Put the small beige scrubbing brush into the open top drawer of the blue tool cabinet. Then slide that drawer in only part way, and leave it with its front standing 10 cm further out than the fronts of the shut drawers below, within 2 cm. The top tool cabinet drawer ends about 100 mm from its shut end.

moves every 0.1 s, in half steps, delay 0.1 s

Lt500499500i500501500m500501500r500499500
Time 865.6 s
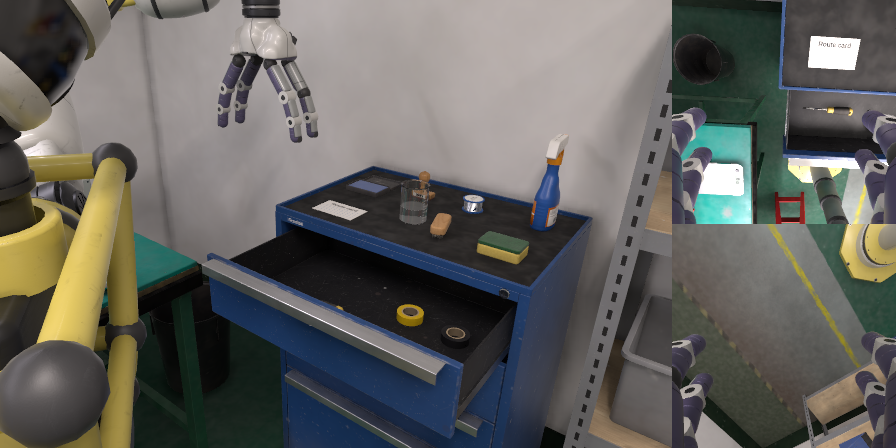C523 R576560197500600500469500595202t529383735i529616735m471616735r471384735e469507159 L459570556500600500582500442202t529617735i529383734m471383734r471617734e348510524

L507502497t500495500i500505500m500505500r500495500
L517504494500498500500t500494500i500506500m500506500r500494500
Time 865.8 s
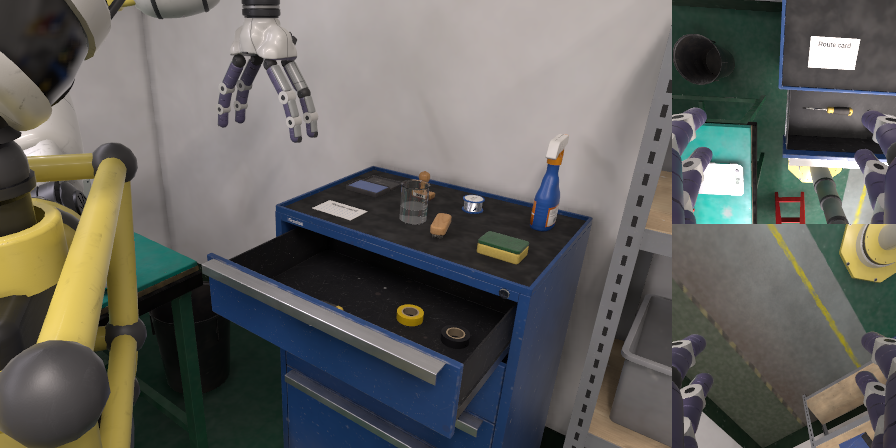C523 R576560197500600500469500595202t529383735i529616735m471616735r471384735e469507159 L459570556500600500582500442202t529616735i529384735m471384735r471616735e348510524

L538508488497496501500t500489500i500512500m500512500r500488500
L558510481496494502500t500499501i500504501m500504501r500496501
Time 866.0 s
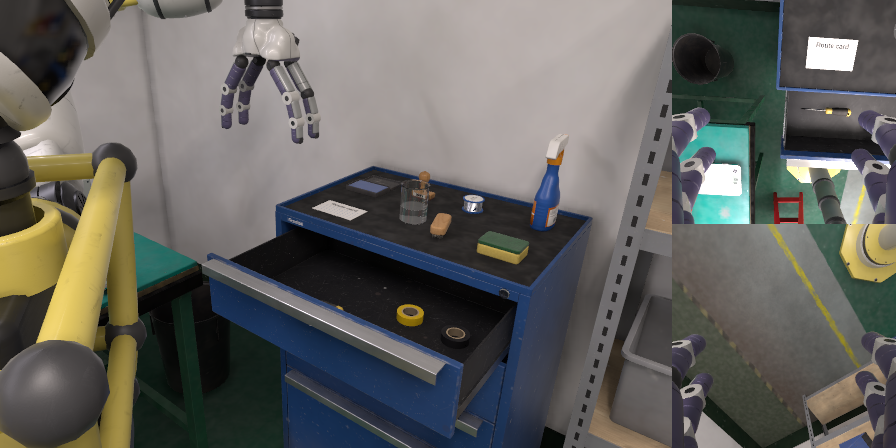C523 R576560197500600500469500595202t529383735i529616735m471616735r471384735e469507159 L461571555500600500582500443195t529611735i529389735m471389735r471610735e349509525

L579516473496492502500t500493503i500513504m500513504r500487504
L594520467495490501500t500494499i500509499m500509499r500491499
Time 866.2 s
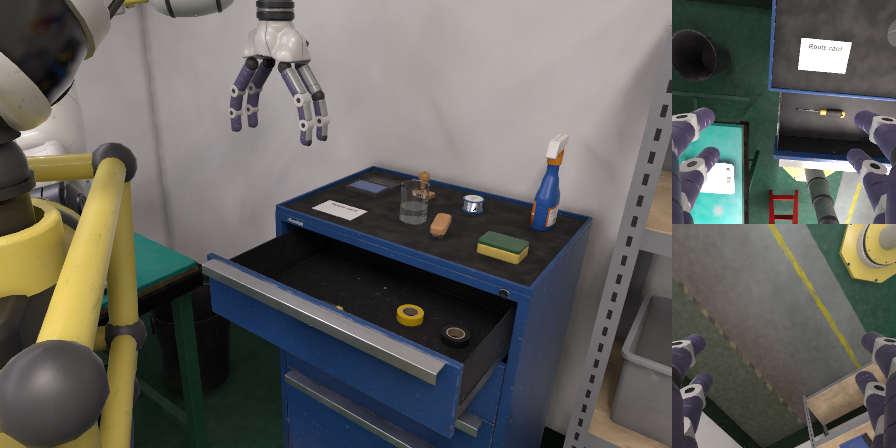C523 R576560197500600500469500595202t529383735i529616735m471616735r471384735e469507159 L468572553498600498584500445189t529608736i529394735m471394735r471606735e355507525

L602522465494488499500t500492498i500507498m500507498r500493498
L602520465494488499500t500494498i500505498m500505498r500495498
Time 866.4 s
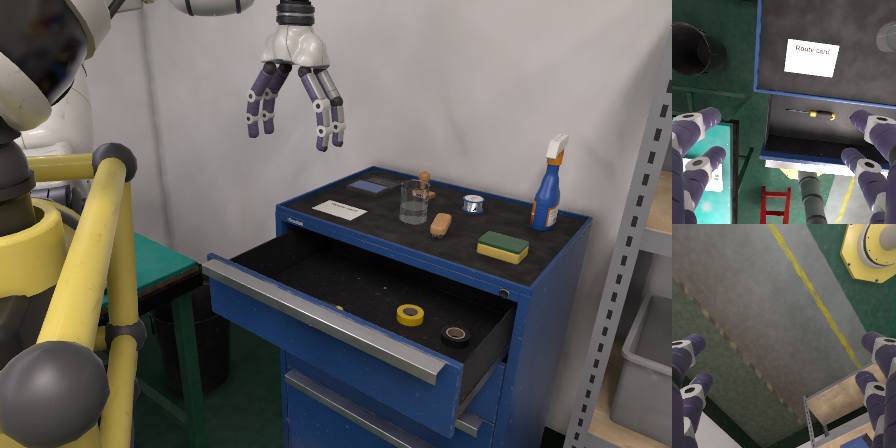C523 R576560197500600499469501595202t529383735i529616735m471616735r471384735e469506159 L479574549497600496586501449172t529601736i529404736m471404736r471596736e365502524

L599520466492486498500t500492499i500510499m500510499r500490499
L600520464491486499500t500492500i500511500m500511500r500489500
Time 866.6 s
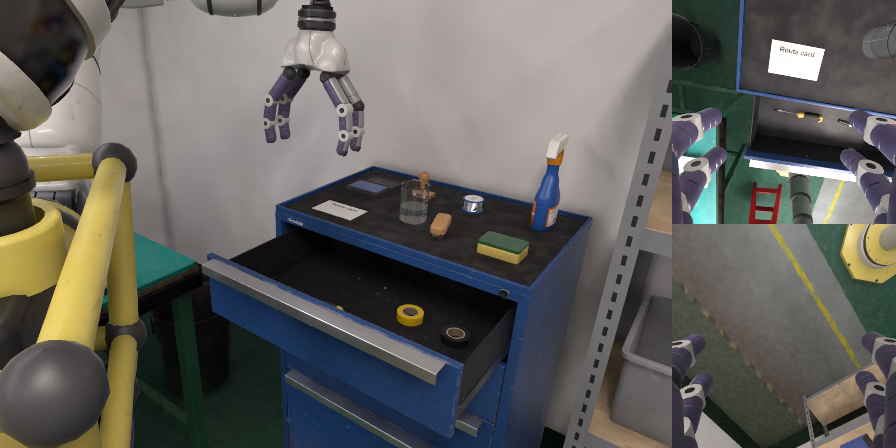C523 R576560197500600499469501595202t529383735i529616735m471616735r471384735e469506159 L490577545495600494588501453166t529597735i529406735m471406735r471594735e376498524

L601520467491484499500t500491500i500512500m500512500r500488500
L604520466492484498500t500492500i500512500m500512500r500488500e588512508
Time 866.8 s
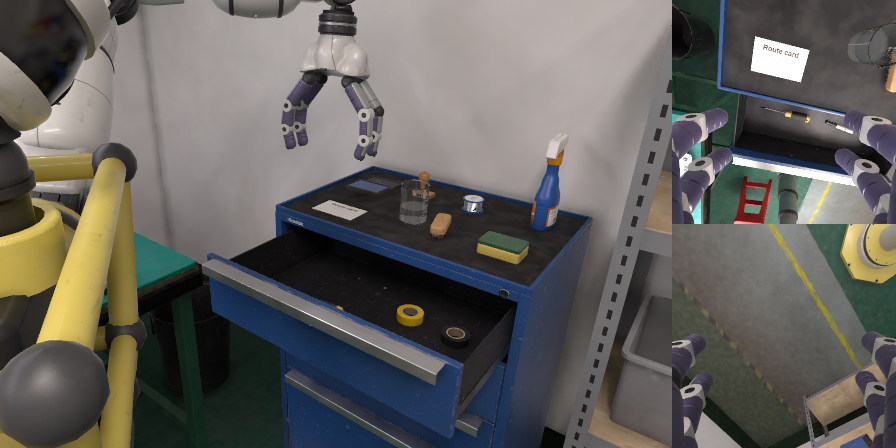C523 R576560197500600499469501595202t529383735i529616735m471616735r471384735e469506159 L501579541494599490591501458152t529591734i529414735m471414735r471586735e387496522

L602520465492484498500t500492500i500512500m500512500r500488500e582526514
L599522466492484498500t500492500i500512500m500512500r500488500e581534516
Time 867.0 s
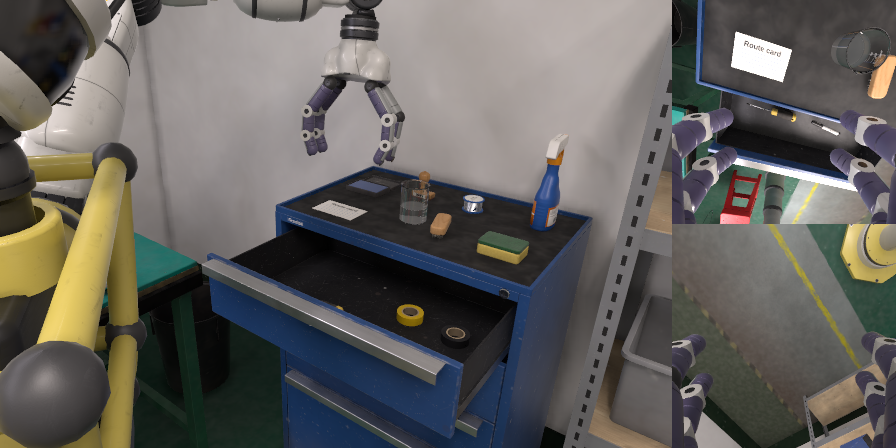C523 R576561197500600499469501595202t529383735i529616735m471616735r471384735e469506159 L512581537494599487593501464138t529586734i529422735m471422735r471578735e399496522

L602522465492486498500t500491500i500512500m500512500r500488500e584534511
L601524467492486498500t500491500i500512500m500512500r500488500e584538511
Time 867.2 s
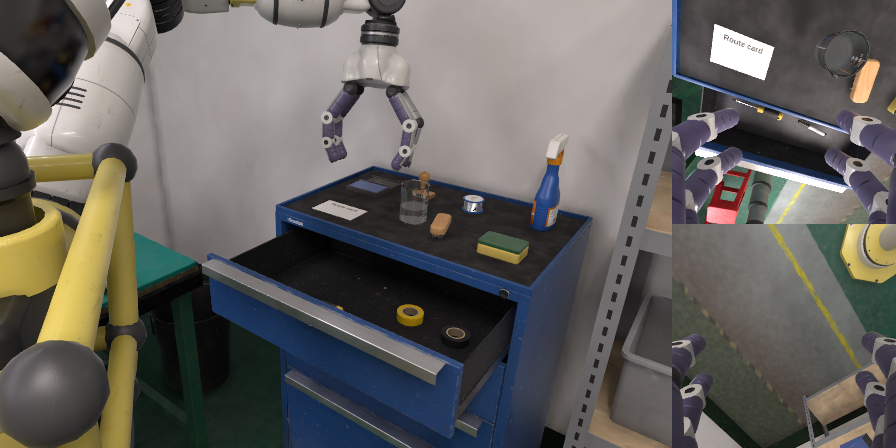C523 R576560197500600499469501595202t529383735i529616735m471616735r471384735e469506159 L522583534494599484595501469125t529580734i529429735m471429735r471571735e410499523

L601528467492486498500t500490500i500512500m500512500r500488500e585548513
L598534468492486498500t500490500i500511500m500511500r500489500e582548507
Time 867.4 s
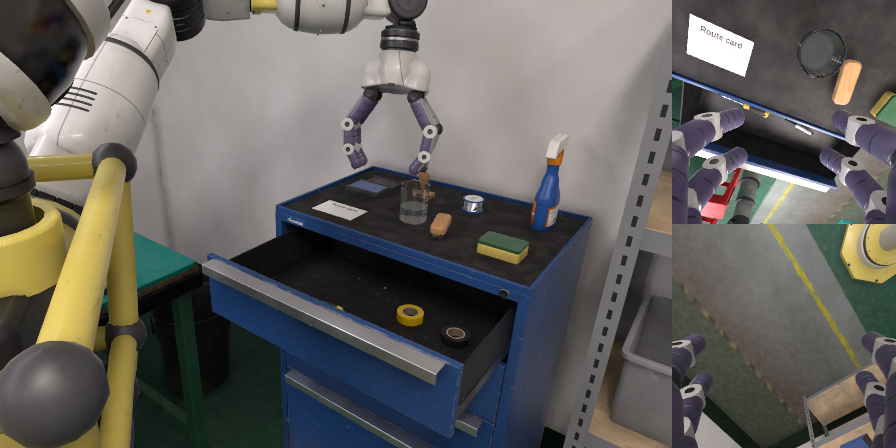C523 R576560197500600499469501595202t529383735i529616735m471616735r471384735e469506159 L533586530494598481597501474112t529574734i529437735m471437735r471563735e420503524

L596542469494488499500t500488500i500505500m500505500r500495500e577552504
L591548468495490497500t500488500i500504500m500504500r500496500e575552503
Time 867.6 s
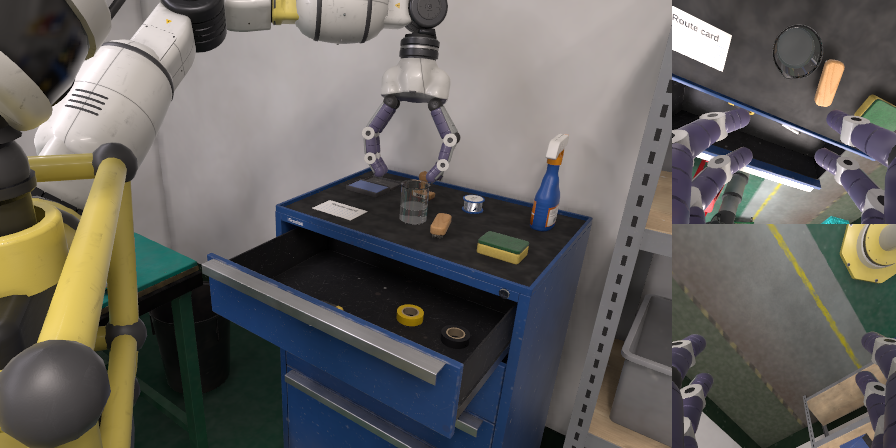C523 R576560197500600499469501595202t529383735i529616735m471616735r471384735e469506159 L544590526494597478598502479098t529567734i529443735m471443735r471556735e430508524

L577556476498492496500t500494500i500501500m500501500r500498500e559540498
L560558482t500495499i500513498m500513498r500487498
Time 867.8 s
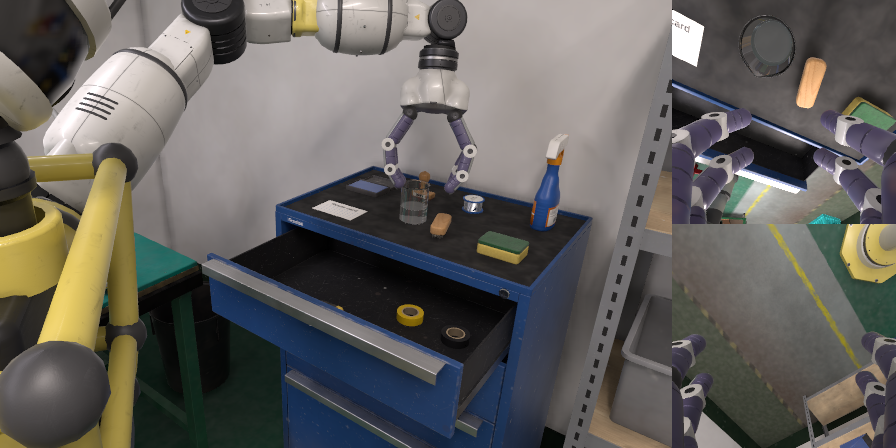C523 R577560197500600499469500595202t529383735i529616735m471616735r471384735e469506159 L553595523494597477598502482089t529559734i529445735m471445735r471555735e440514523

L541548485499498495500t500495500i500501500m500501500r500499500
L523534493t500492500i500509499m500509499r500492499
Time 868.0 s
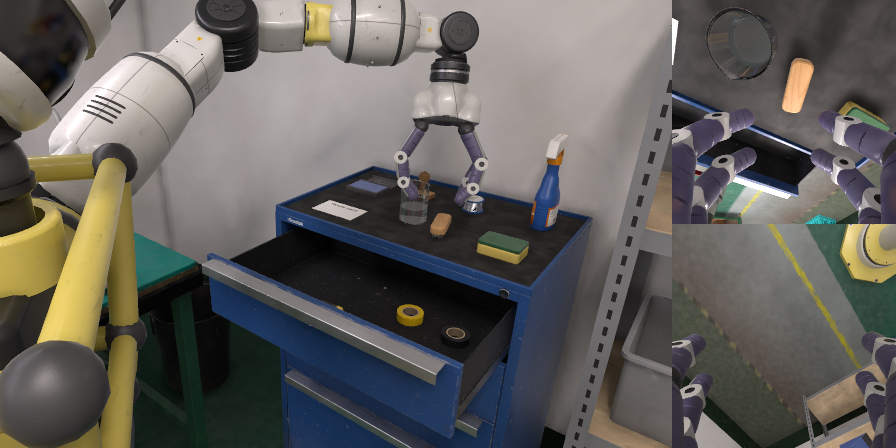C523 R576560197500600500469500595202t529383735i529616735m471616735r471384735e469507159 L559601521494597476599502483080t529557734i529451734m471451734r471549734e447517522

L510518499t500498501i500495501m500495501r500505501
hold
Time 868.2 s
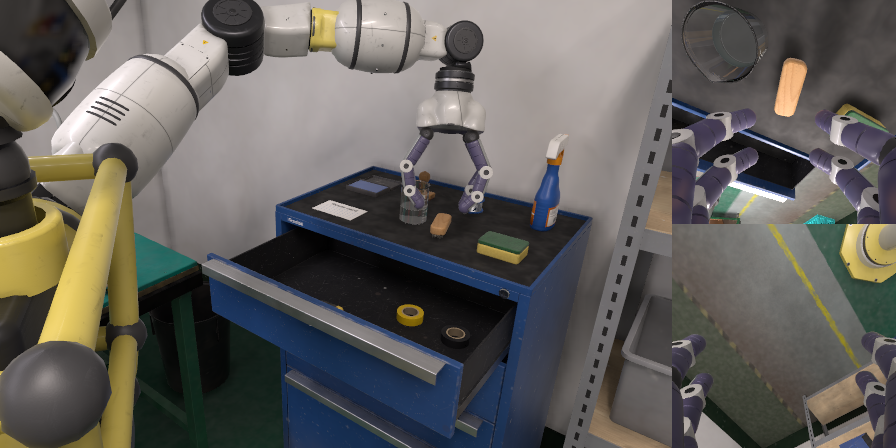C523 R577560197500600500469500595202t529383735i529616735m471616735r471384735e469507159 L561605520494597476599502483074t529552734i529452734m471452734r471548734e449519522

hold
hold
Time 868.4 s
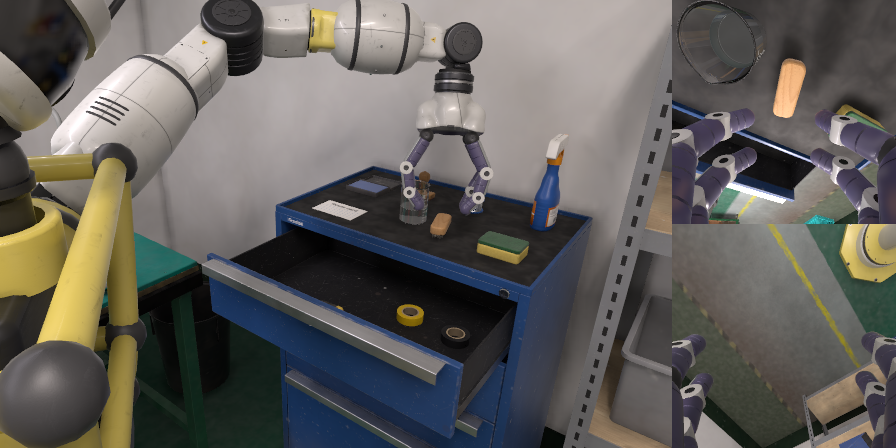C523 R576560197500600500469500595202t529383735i529616735m471616735r471384735e469507159 L561605520495597476599501483080t529553735i529448735m471448735r471552735e449519522

L499502502t500498500i500501500m500501500r500499500
L500510500t500495500i500505500m500505500r500495500
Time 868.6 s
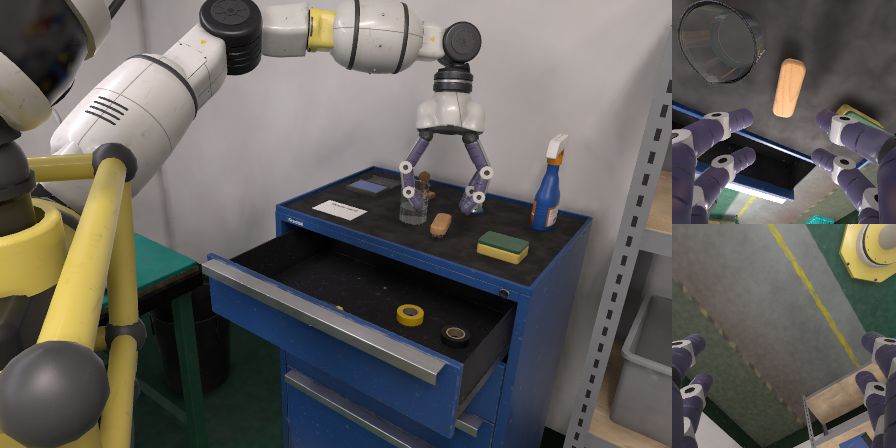C523 R576560197500600500469500595202t529383735i529616735m471616735r471384735e469507159 L561605520496597476599500483081t529553735i529447735m471447735r471553735e448519522

L500522500t500489500i500511500m500511500r500489500
L502540501t500498500i500502500m500502500r500498500
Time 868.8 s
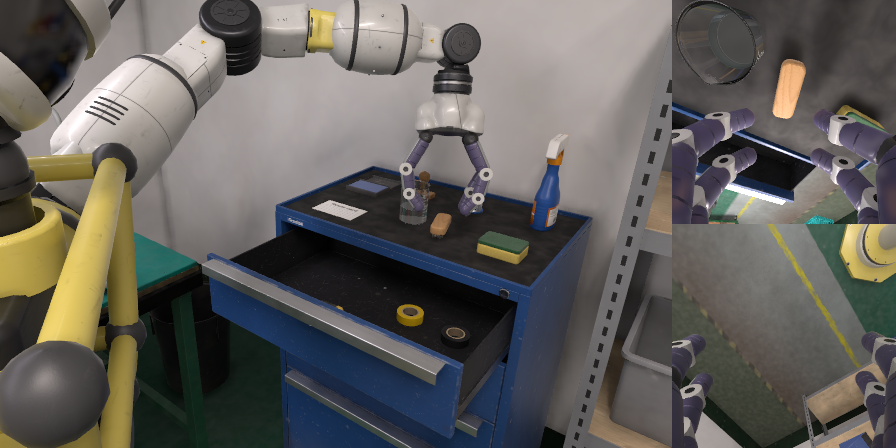C523 R576560197500600500469500595202t529383735i529616735m471616735r471384735e469507159 L561606520496597476599500483074t529550735i529450735m471450735r471550735e448519523

L502554501500498500500t500495499i500507499m500507499r500493499
L503556499t500494500i500505500m500505500r500495500
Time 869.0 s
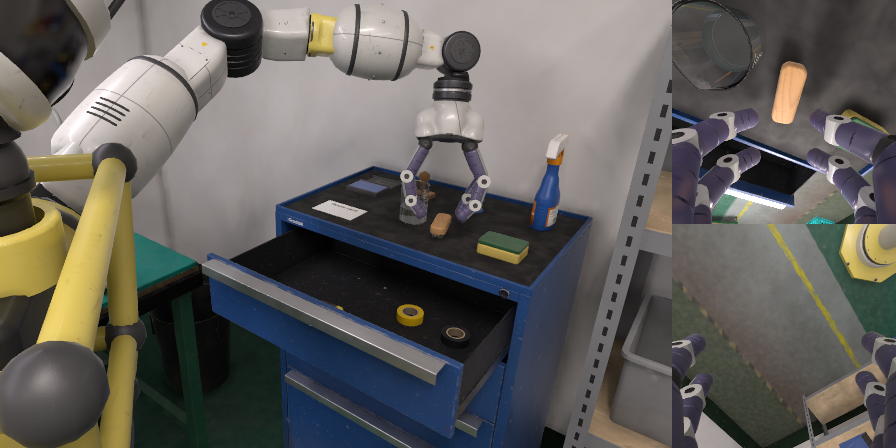C523 R576560197500600500469500595202t529383735i529616735m471616735r471384735e469507159 L561611520496597476599500483067t529547735i529453735m471453735r471546735e449520523

L501546498t500489500i500511500m500511500r500489500
L501532498t500488500i500511500m500511500r500489500
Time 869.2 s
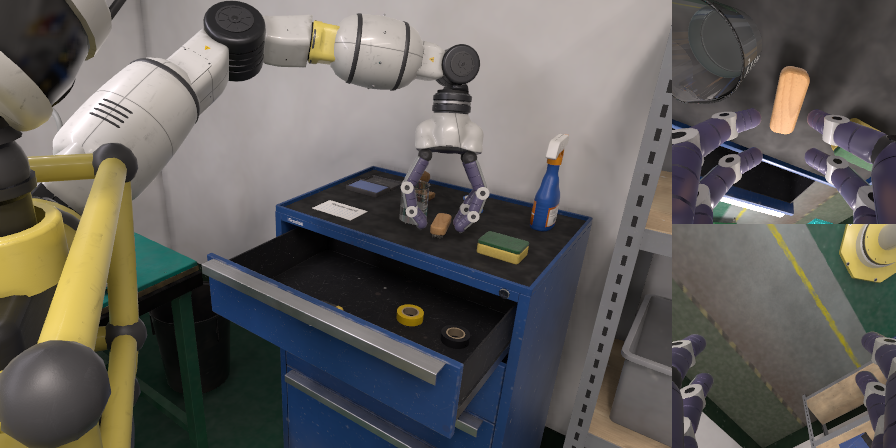C523 R576560197500600500469500595202t529383735i529616735m471616735r471384735e469507159 L562617520495597476599501484057t529541735i529458734m471458734r471542734e449522524

L500520500t500488500i500512500m500512500r500488500
L500508500t500490500i500511500m500511500r500489500
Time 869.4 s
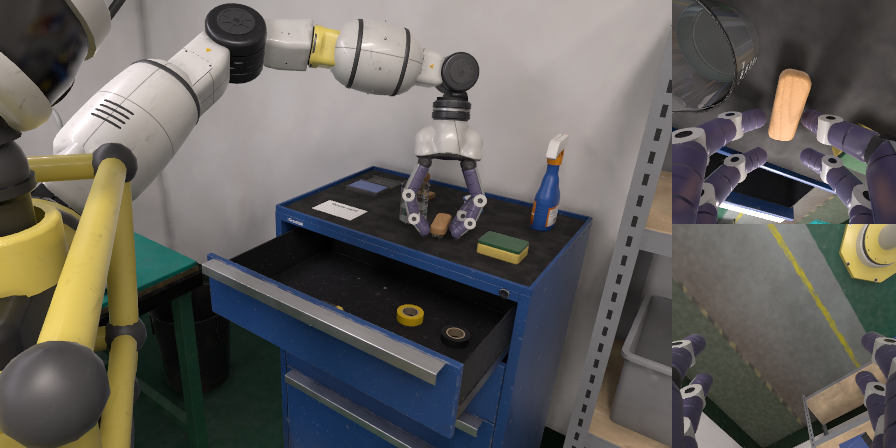C523 R576560197500600500469500595202t529383735i529616735m471616735r471384735e469507159 L562620520496597476599501484041t529533734i529466734m471466734r471534734e450523524

L500502500t500498499i500504499m500504499r500496499
Lt500496497i500508496m500506497r500494497
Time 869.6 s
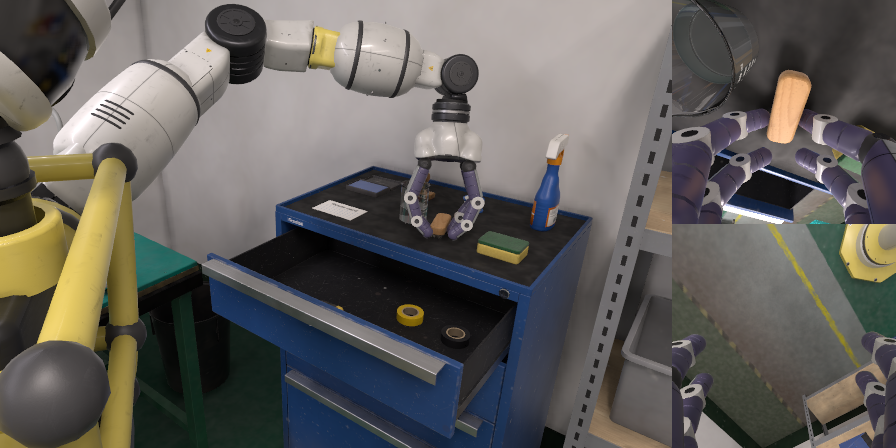C523 R576560197500600500469500595202t529383735i529616735m471616735r471384735e469507159 L562621520496597476599500484034t529529735i529469735m471472734r471528734e449523525

Lt500491496i500514494m500510495r500489495
Lm500510496
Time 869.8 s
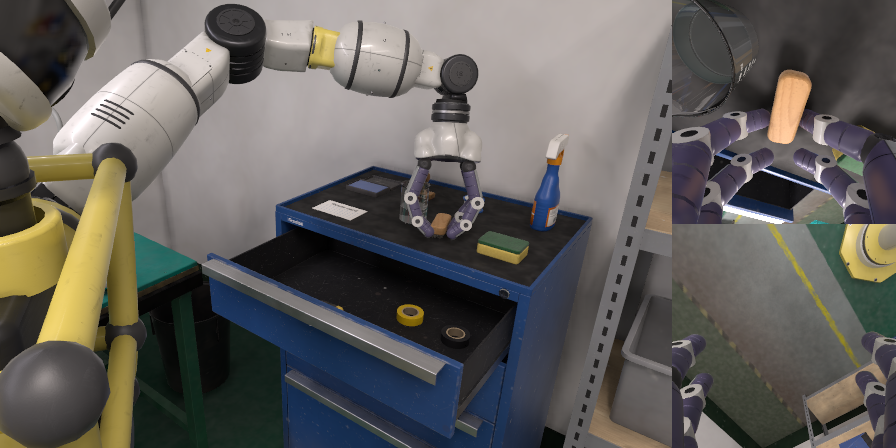C523 R576560197500600500469500595202t529383735i529616735m471616735r471384735e469507159 L562621520496597476599500484033t529529734i529471733m471475732r471525732e449523525

Lt500489497i500514496m500508498r500492498
Lt500489497
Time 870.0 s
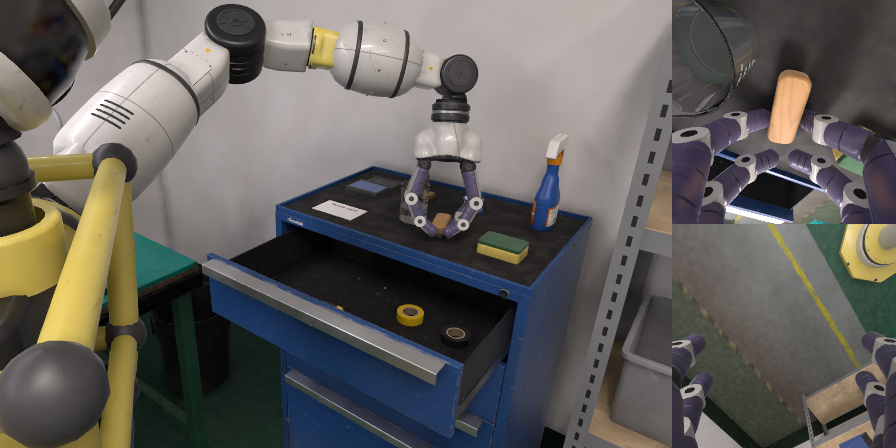C523 R576560197500600500469500595202t529383735i529616735m471616735r471384735e469507159 L562621520496597476599500484032t529529734i529471733m471482730r471517730e449523525

Lt500489497i500515496
hold
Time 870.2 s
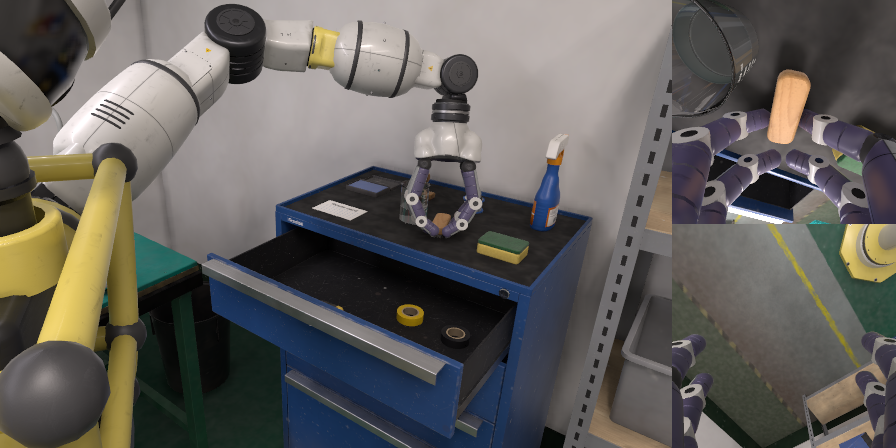C523 R576560197500600500469500595202t529383735i529616735m471616735r471384735e469507159 L562621520496597476599500484032t530528734i529470734m471485729r471515729e449523525

hold
L500488500
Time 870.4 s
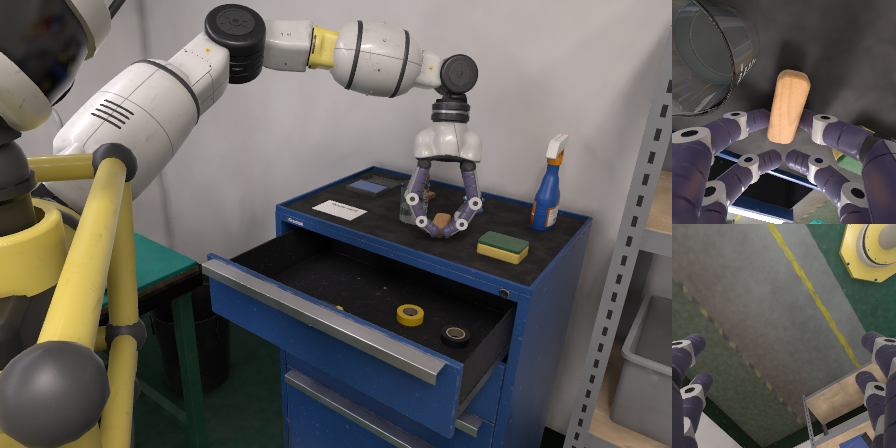C523 R576560197500600500469500595202t529383735i529616735m471616735r471384735e469507159 L562621520496597476599500484032t530528734i529471734m471485729r471515729e449523525

L498474499
L489458491
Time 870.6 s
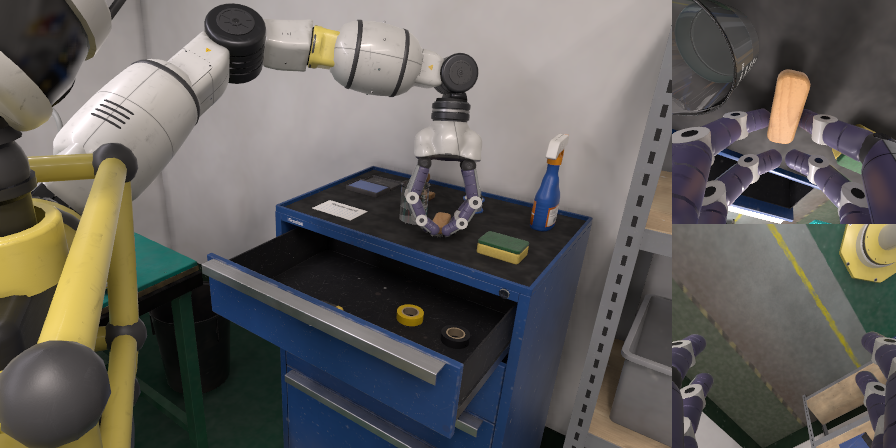C523 R577560197500600500469500595202t529383735i529616735m471616735r471384735e469507159 L562619520496597476599500484032t530528734i529471734m471485729r471515729e449523525

L475452483e472478504
L456460469500504500500e451476512
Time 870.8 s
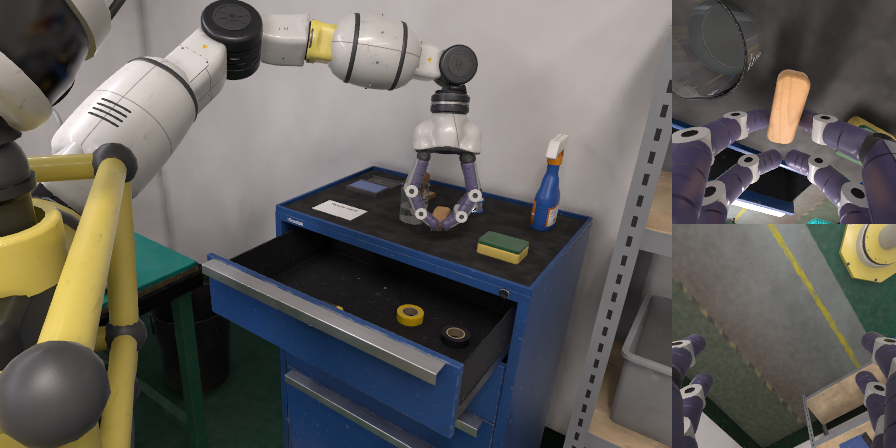C523 R576560197500600500469500595202t529383735i529616735m471616735r471384735e469507159 L560615519496597476599500484032t530528734i529471734m471485729r471515729e448521524

L435478457500508500500e439476517
L419492445499510502500e427478521
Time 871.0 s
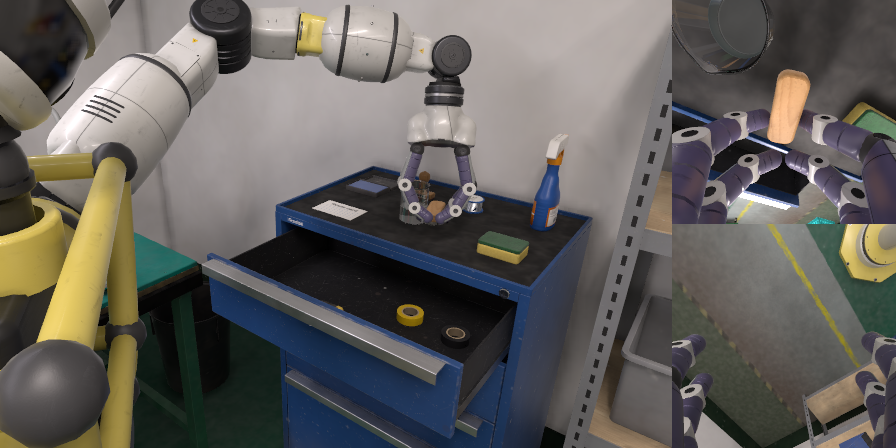C523 R576560197500600500469500595202t529383735i529616735m471616735r471384735e469507159 L555611515496597477598499482032t530528734i529471734m471485729r471515729e443518526

L413496439499512502500e426484523
L410498437499512502500
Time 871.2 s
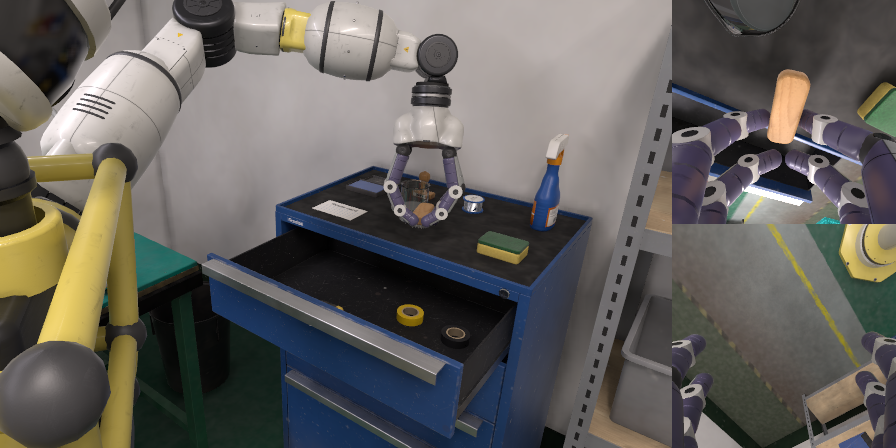C523 R577560197500600500469500595202t529383735i529616735m471616735r471384735e469507159 L546610509496597477598499479032t530528734i529471734m471485729r471515729e435516528

L409500439496514502500
L409498439495516504500
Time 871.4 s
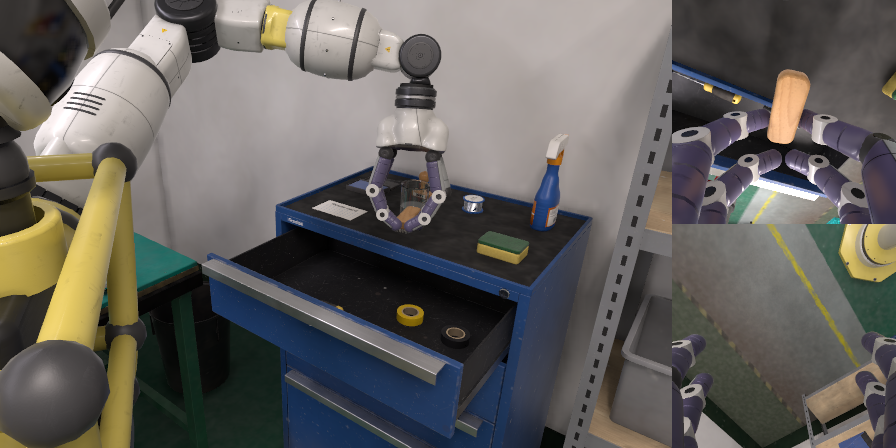C523 R576560197500600501469500595202t529383735i529616735m471616735r471384735e469507158 L536610502495598479597499475032t530528734i529471734m471485729r471515729e426514530

L409500439497516505500
L414504442497514505500e448506518
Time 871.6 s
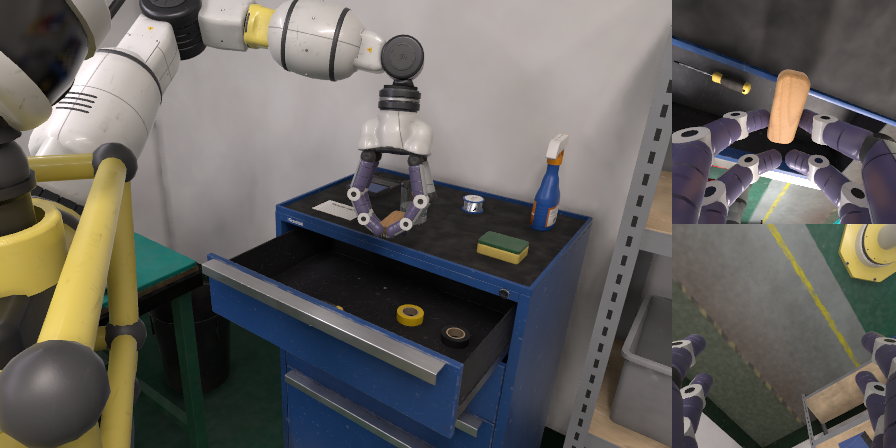C523 R576560197500600501469500595202t529383735i529616735m471616735r471384735e469507158 L527610496494597479595499469032t530528734i529471734m471485729r471515729e418513532

L422510447495512504500
L433522456495510504500
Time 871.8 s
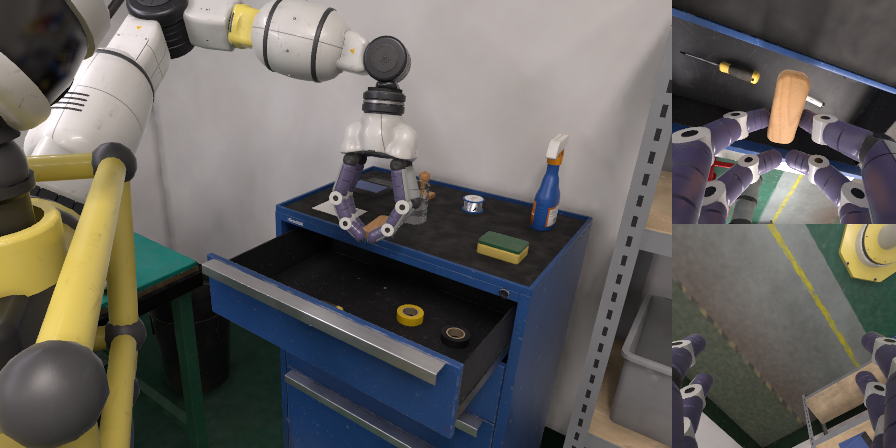C523 R576560197500600500469500595202t529383735i529616735m471616735r471384735e469507159 L518611489493598479593499464032t530528734i529471734m471485729r471515729e411513533

L444532462497508505500
L455546466497508505500
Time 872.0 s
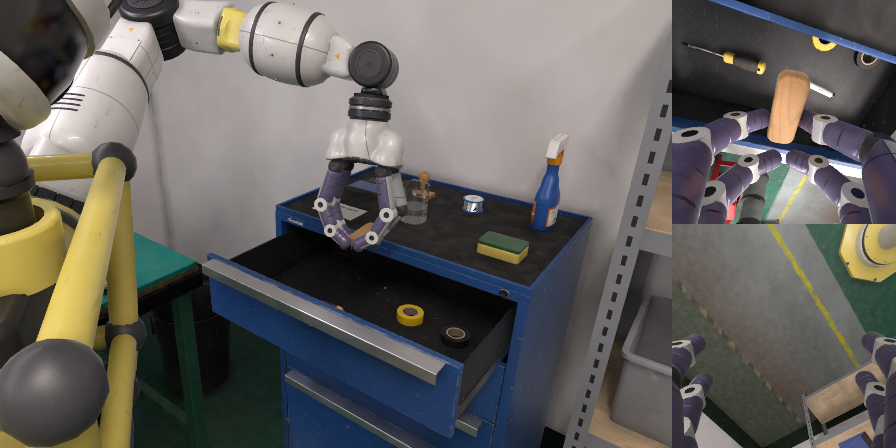C523 R576560197500600500469500595202t529383735i529616735m471616735r471384735e469507159 L511613485492597479592499461032t530528734i529471734m471485729r471515729e407514535

L464556474498508503500
L475566483
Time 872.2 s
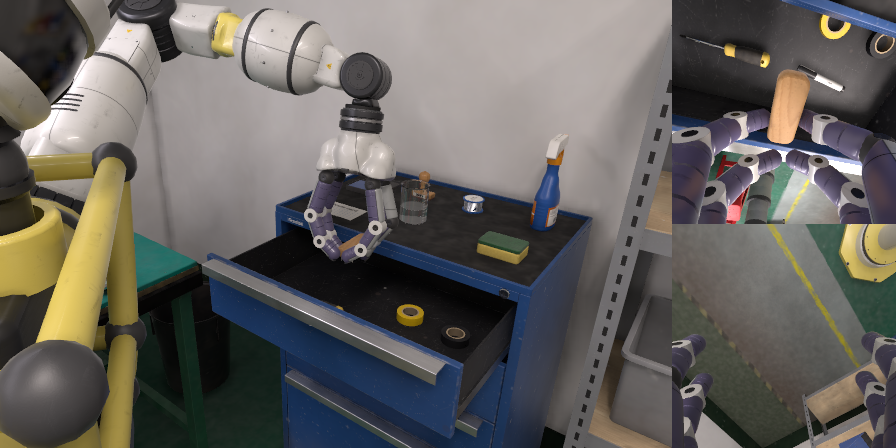C523 R576560197500600500469500595202t529383735i529616735m471616735r471384735e469507159 L507617482491597479591500460032t530528734i529471734m471485729r471515729e405515536

L483566490497502501500e504530516
L491552495497502501500
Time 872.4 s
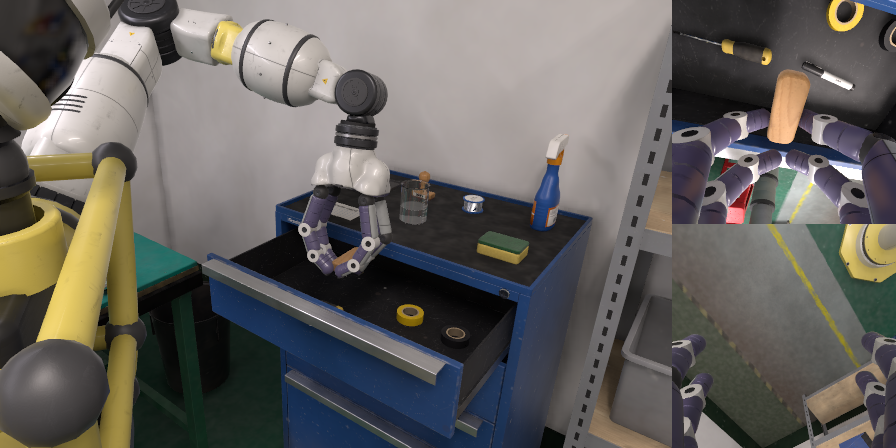C523 R576560197500600500469500595202t529383735i529616735m471616735r471384735e469507159 L504626479490597479590500457032t530528734i529471734m471485729r471515729e405517537

L496536500
L500514500
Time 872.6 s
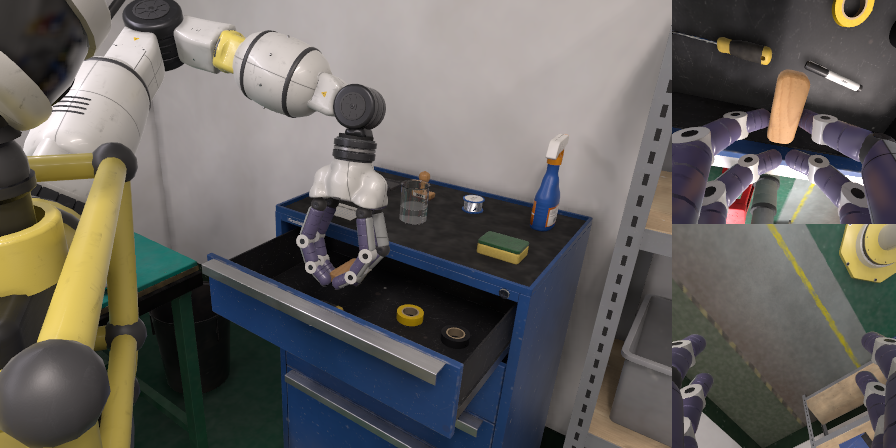C523 R576560197500600500469500595202t529383735i529616735m471616735r471384735e469507159 L503631479489597479590501457032t530528734i529471734m471485729r471515729e406520538

hold
hold
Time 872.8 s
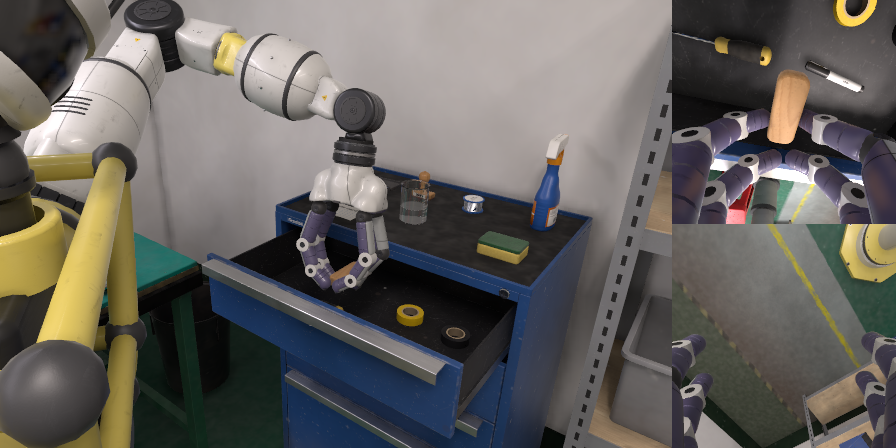C523 R576560197500600500469500595202t529383735i529616735m471616735r471384735e469507159 L503632479489597478590500457032t530528734i529471734m471485729r471515729e406520539

hold
L500510500
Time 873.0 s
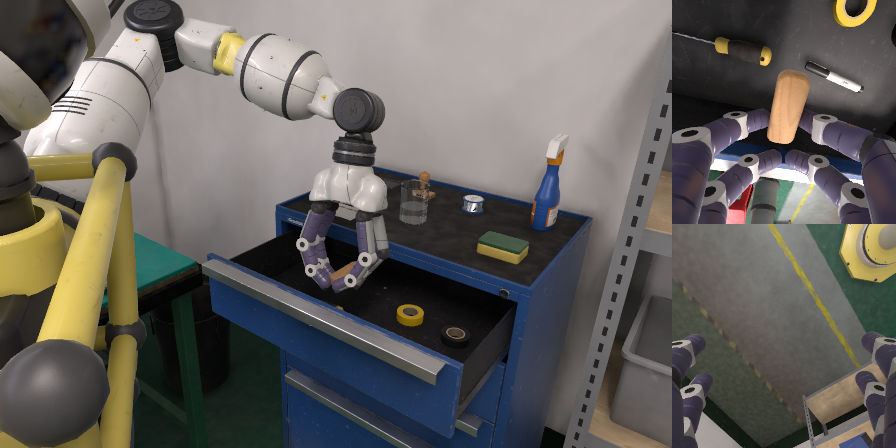C523 R576560197500600500469500595202t529383735i529616735m471616735r471384735e469507159 L503632479489597478590500457032t530528734i529471734m471485729r471515729e406520539

L500522500
L500542500
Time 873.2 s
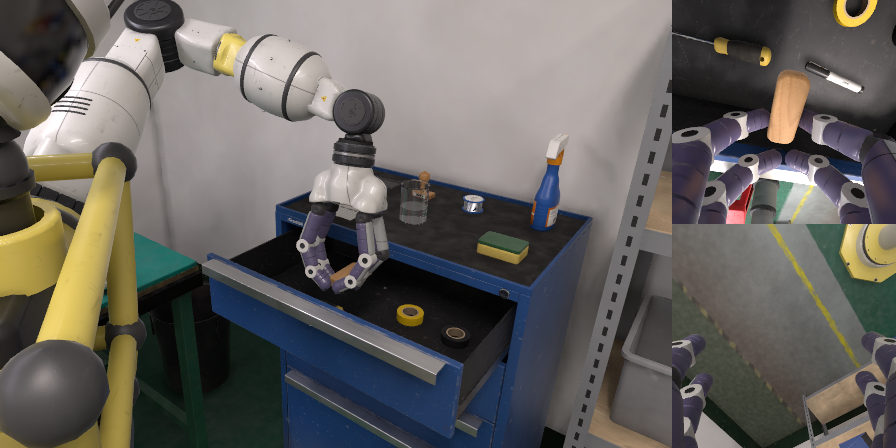C523 R576560197500600500469500595202t529383735i529616735m471616735r471384735e469507159 L503634479489597478590500457032t530528734i529471734m471485729r471515729e406521539

L501558498
L499576497
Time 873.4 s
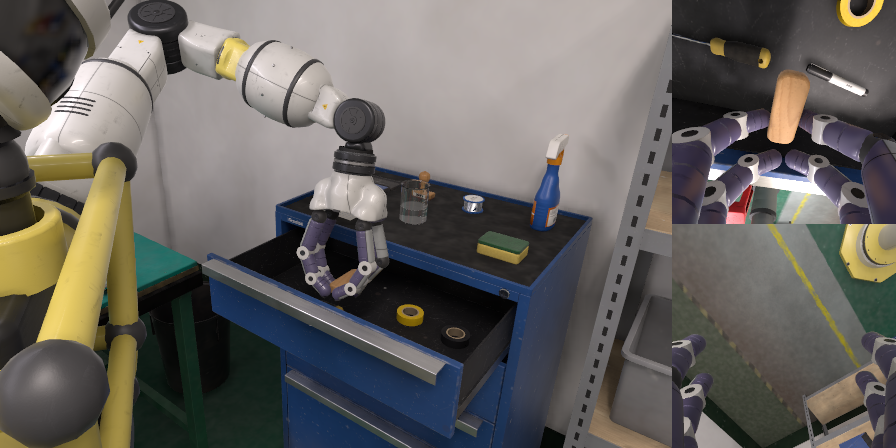C523 R576560197500600500469500595202t529383735i529616735m471616735r471384735e469507159 L503639479489597478590501457032t530528734i529471734m471485729r471515729e408521539

L500584500
L500582500e519530511
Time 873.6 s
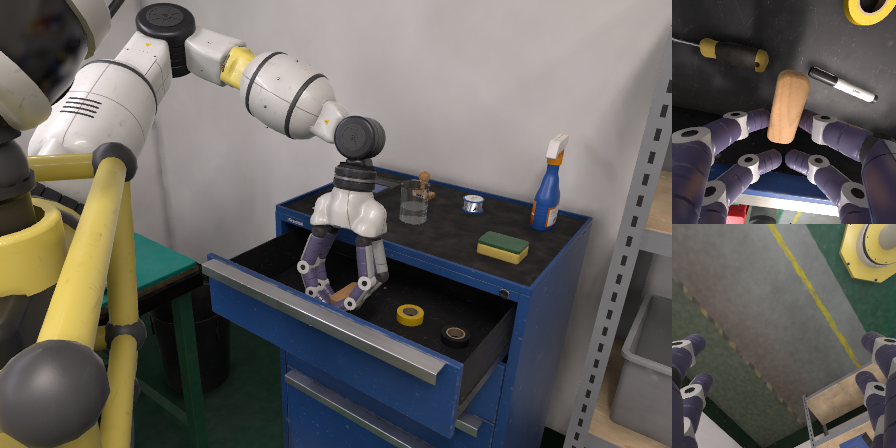C523 R576560197500600500469500595202t529383735i529616735m471616735r471384735e469507159 L503648479488597478590501456032t530528734i529471734m471485729r471515729e411523540

L500570500
L500552500
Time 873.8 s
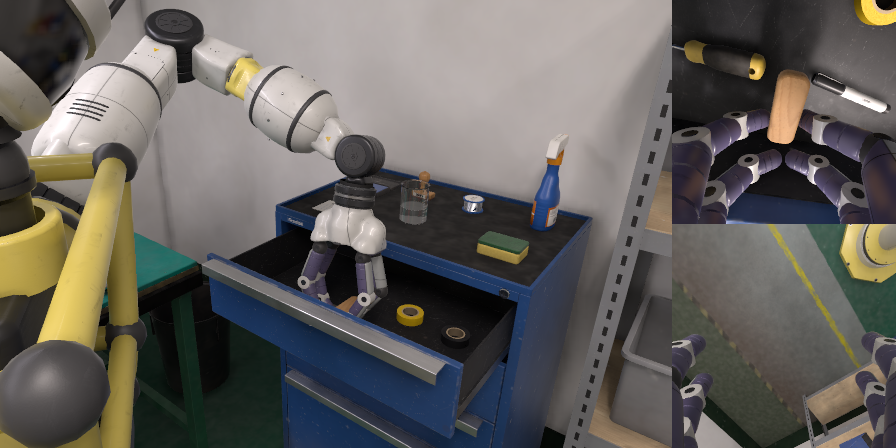C523 R576560197500600500469500595202t529383735i529616735m471616735r471384735e469507159 L503656479488597478590501456032t530528734i529471734m471485729r471515729e414526540

L500534500
L500522500
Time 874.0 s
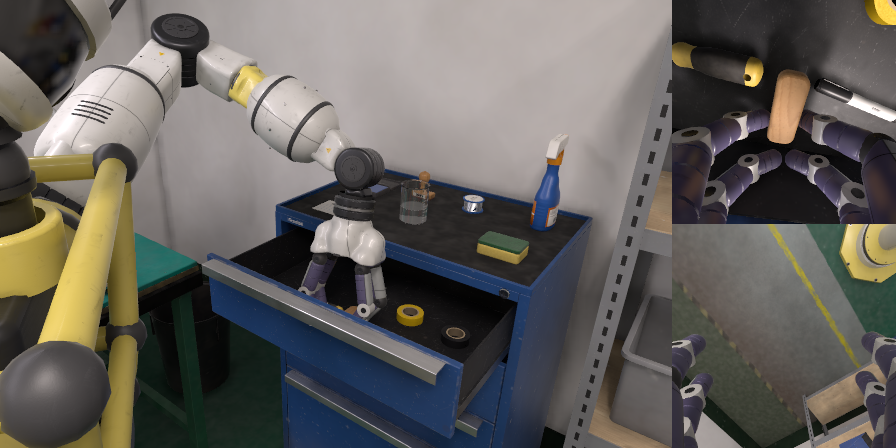C523 R576560197500600500469500595202t529383735i529616735m471616735r471384735e469507159 L503660479488597478590501456032t530528734i529471734m471485729r471515729e416528541

L500516500t500492497i500512496
L500508500t500497499i500504499
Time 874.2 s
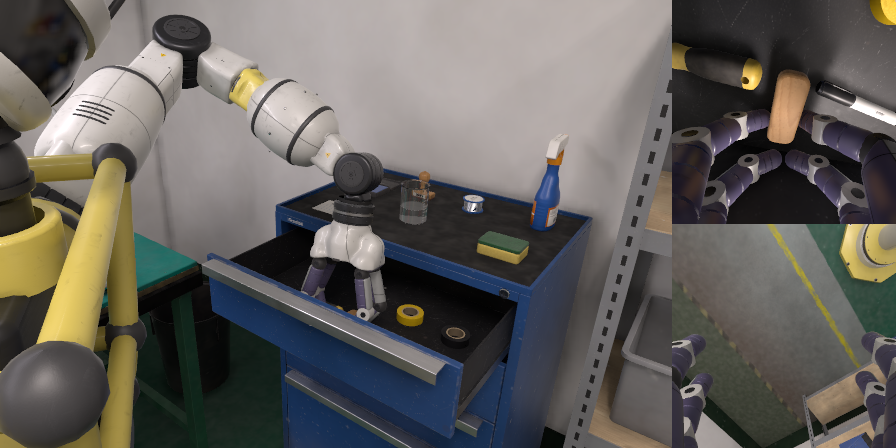C523 R576560197500600500469500595202t529383735i529616735m471616735r471384735e469507159 L503663479489597478590501457032t530528734i529471734m471485729r471515729e417529541

Lt500501500i500499500m500499500r500501500
Lt500503500i500497500m500496500r500504500
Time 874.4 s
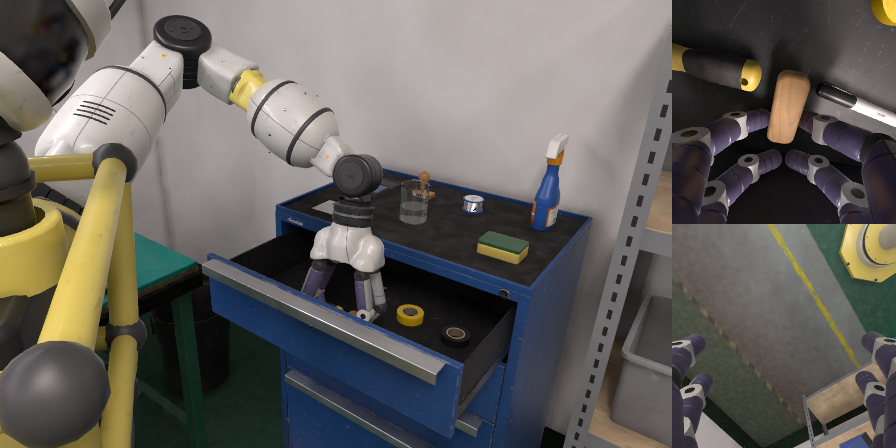C523 R576560197500600500469500595202t529383735i529616735m471616735r471384735e469507159 L503664479489597478590500457033t530528734i529470734m471485729r471515729e417529541

Lt500505500i500495500m500494500r500506500
Lt500511500i500489500m500483503r500517503
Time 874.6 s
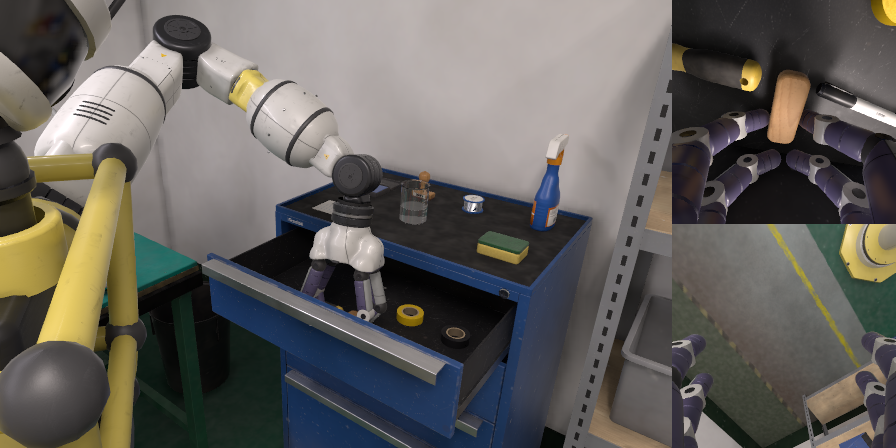C523 R576560197500600500469500595202t529383735i529616735m471616735r471384735e469507159 L503664479489597478590500457037t530531734i529468734m471483729r471517729e417529541

Lt500508500i500493500m500483504r500518504
Lt500504500i500497500m500486504r500515504
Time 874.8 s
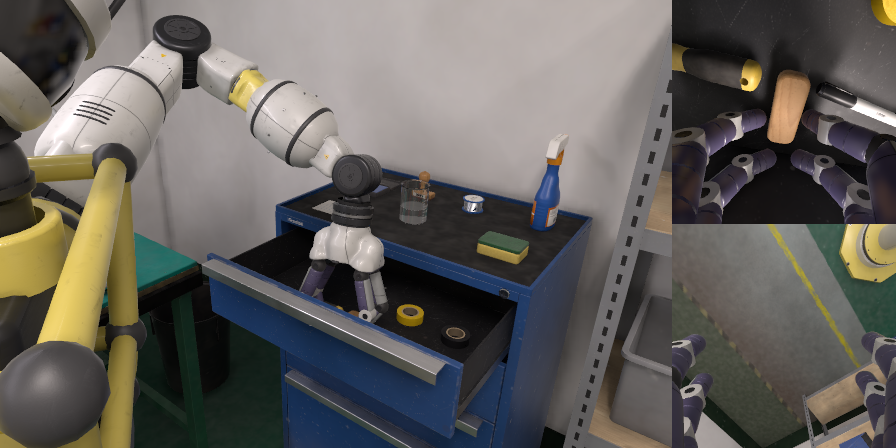C523 R576560197500600500469500595202t529383735i529616735m471616735r471384735e469507159 L503664479489597478590500457050t530538734i529462734m471473731r471527731e417529541

Lm500492502r500508502
Lr500504501
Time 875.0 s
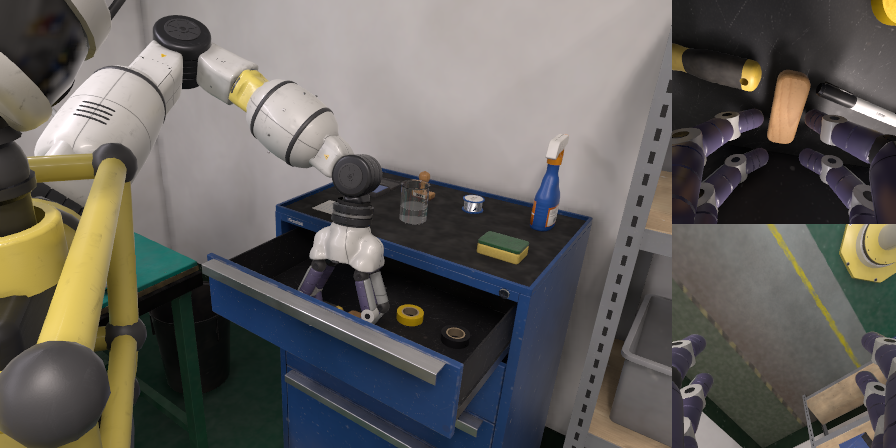C523 R576560197500600500469500595202t529383735i529616735m471616735r471384735e469507159 L503664479489597478590500457053t530539734i529460734m471465734r471536734e417529541

hold
hold
L500488500
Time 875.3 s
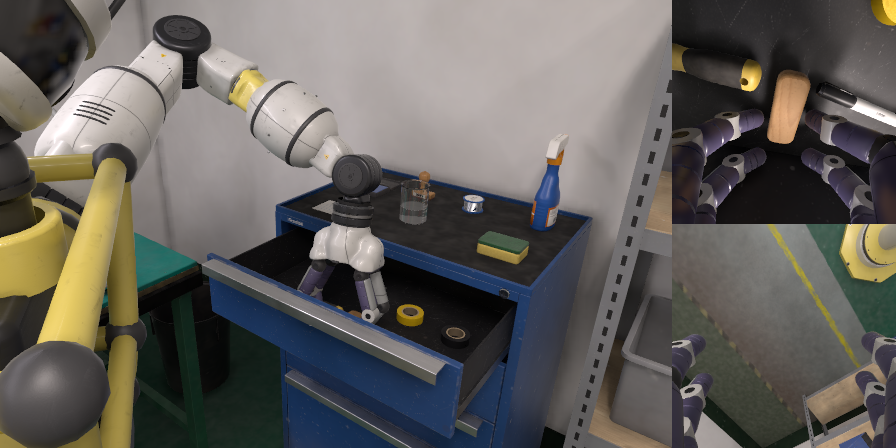C523 R576560197500600500469500595202t529383735i529616735m471616735r471384735e469507159 L503664479489597478590500457053t530540734i529461734m471462734r471538734e417529541

L500474500m500499500
L500450500
